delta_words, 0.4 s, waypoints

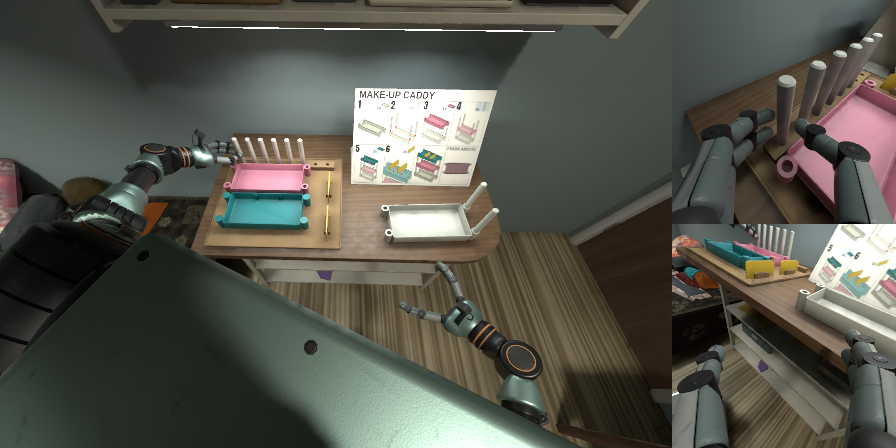R 234 642 191, -54 35 76, 74 -23 63, 126, tips 0 -75 146, 12 74 147, -12 74 147. L -350 594 648, 64 45 62, 70 0 -72, 22, tips 0 20 146, 12 -18 147, -12 -19 147. Base. Camera 677, 0 86 52, 100 0 0

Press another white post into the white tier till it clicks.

R right 0 tipaway 0 L right 6 down 4 away 5 tipaway 0 close 22t500492500i500509500m500508500 B500500500
